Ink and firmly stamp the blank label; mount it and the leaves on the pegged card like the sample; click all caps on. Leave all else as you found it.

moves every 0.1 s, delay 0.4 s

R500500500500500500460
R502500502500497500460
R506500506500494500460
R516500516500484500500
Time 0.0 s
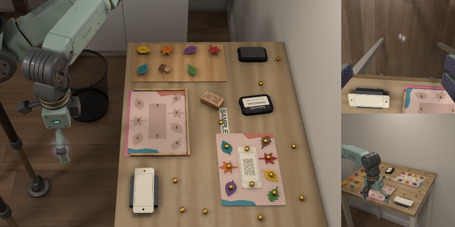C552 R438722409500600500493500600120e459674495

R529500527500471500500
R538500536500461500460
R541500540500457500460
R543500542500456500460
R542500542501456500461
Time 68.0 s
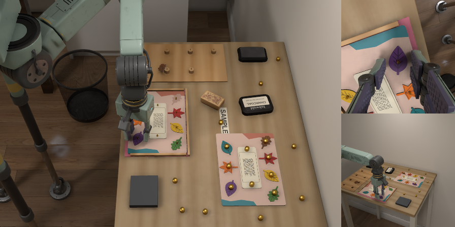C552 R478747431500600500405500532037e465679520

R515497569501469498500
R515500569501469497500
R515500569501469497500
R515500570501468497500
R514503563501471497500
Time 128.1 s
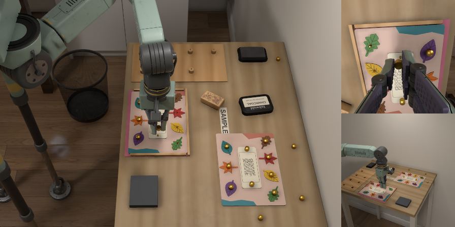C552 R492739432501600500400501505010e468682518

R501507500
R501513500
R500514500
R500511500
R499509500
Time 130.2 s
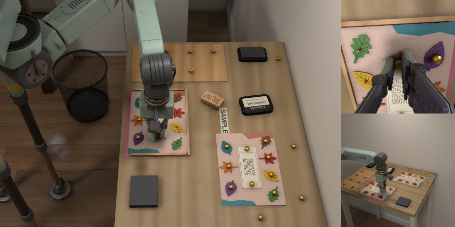C552 R491749432500600500400500505010e468686520

hold
R501499500
R500491500
R500482500
R500477500
R500479500
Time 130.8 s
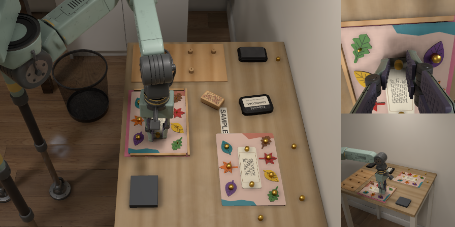C552 R491749432500600500400500505023e468686520

R500487500
R500495500
hold
hold
hold
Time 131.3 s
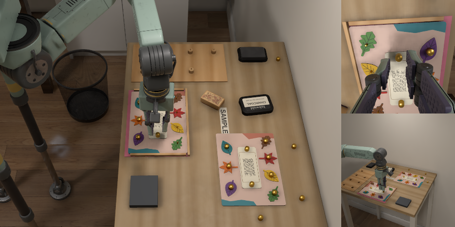C552 R491740432500600500400500505023e467683519

hold
B508495500
B521489500
B533483500
B535482500
B526486500
hold
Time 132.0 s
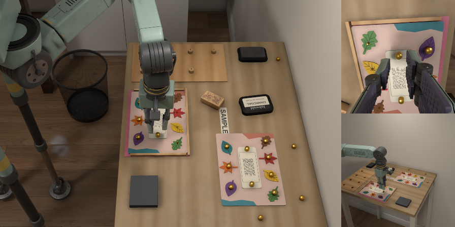C552 R492739432500600500400500505023e468682519

hold
hold
hold
hold
hold
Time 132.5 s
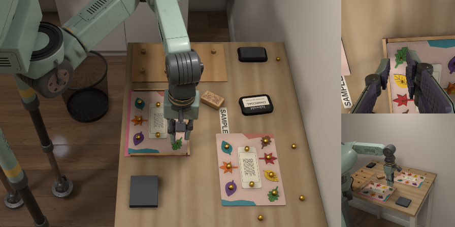C552 R506740424500600500400500505023e481682511

R501499499
R505497495
R511495488
R524496473
R538498459
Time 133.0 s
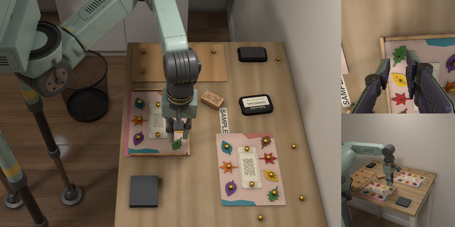C552 R505739425500600500400500505023e481682512

R546500451
R547500449
R548499449
R549499448
R549500447
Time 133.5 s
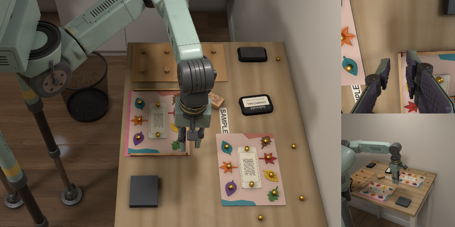C552 R513738417500600500400500505023e489681501

R548501448
R542505455
R534509464499500498500
R521513478
R509513492
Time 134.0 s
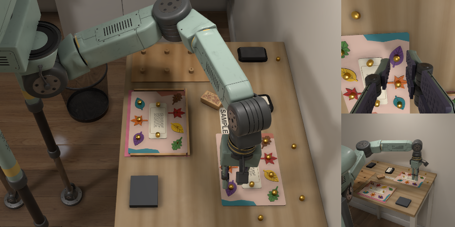C552 R537737390499600500400499505023e503683469

R503508499
hold
R500501500
hold
R500501501
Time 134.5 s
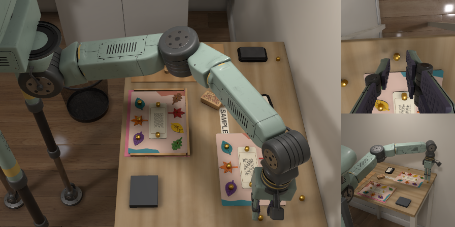C552 R554742371499600500400499505023e506688447

R500505501
R501510502
R501512501
R501512501
R500510500
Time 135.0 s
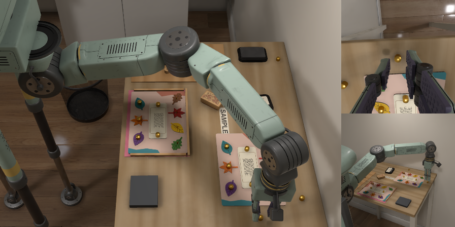C552 R554743371500600500400500505023e506688448

R500508500
R500505500
R500503500
R500502500
hold
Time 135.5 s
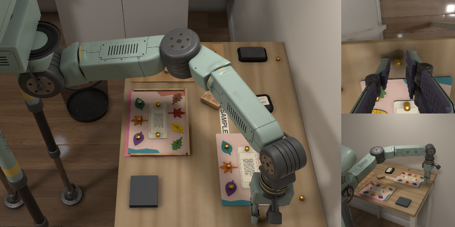C552 R555749372500600500400500505023e507691449

hold
hold
R500500500500500500476
hold
hold
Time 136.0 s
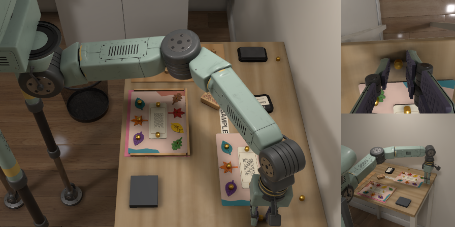C552 R555750372500600500400500505023e507692449

hold
hold
hold
hold
hold
R499495501
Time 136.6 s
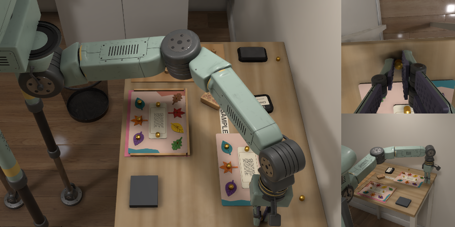C552 R555750372500600500400500505011e507692449

R499487502
R492476508
R482465519
R470467532
R461480542
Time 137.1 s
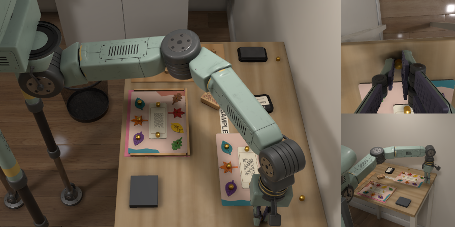C552 R554750372500600500400500505010e507692449

R457494547
R455500550
R454501549
R454501549501500502500
R454501549
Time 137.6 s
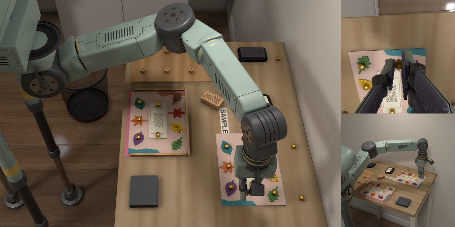C552 R543736384502600499400502505010e504682466

R454501549
R459504544
R467509535
R477514524
R490514511
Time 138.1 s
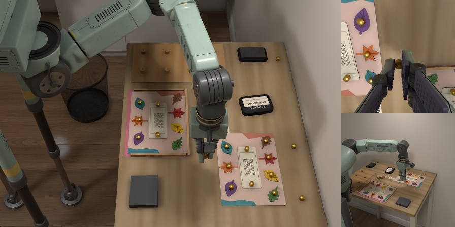C552 R519736410501600499400501505010e491679496

R497510503
R499505501
hold
hold
hold
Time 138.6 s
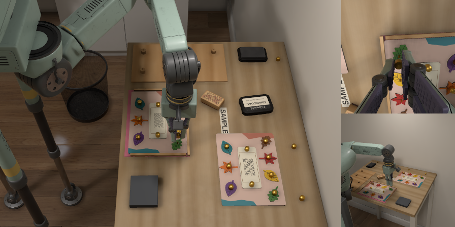C552 R505740426501600500400501505010e480682513

R501507500
R501513500
R501514500
R500511500
R500508500
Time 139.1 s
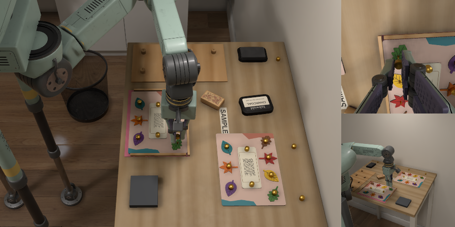C552 R505742426500600500400500505010e480682513

R500506500
R500506500
R500507500
R500509500
R500510500
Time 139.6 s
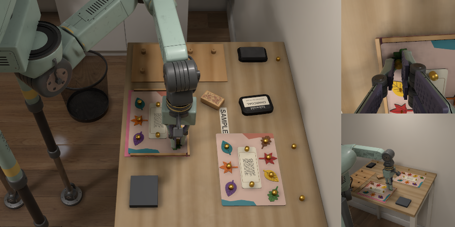C552 R505748426500600500400500505010e481685513

hold
hold
R501504500
R500501500
R500500500
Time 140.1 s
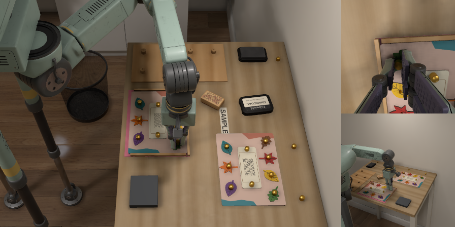C552 R505749426501600500400501505010e481685513

hold
hold
R500500500500500500514
hold
hold
hold
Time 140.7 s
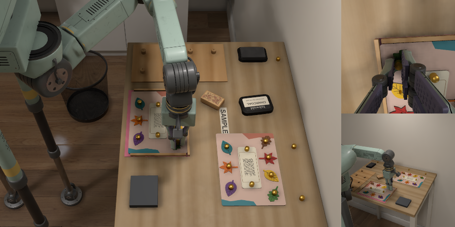C552 R505749426500600500400500505010e481685513

hold
hold
R501495500
R503485500
R513477500
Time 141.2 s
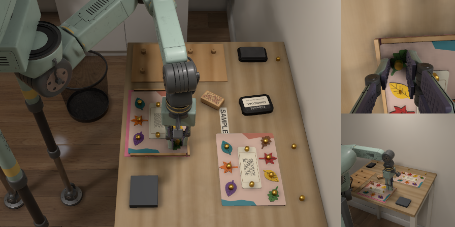C552 R505749426500600500400500505024e481685513

R531472499
R548477498500500499500
R560488498
R568497498
R570501498500500499500
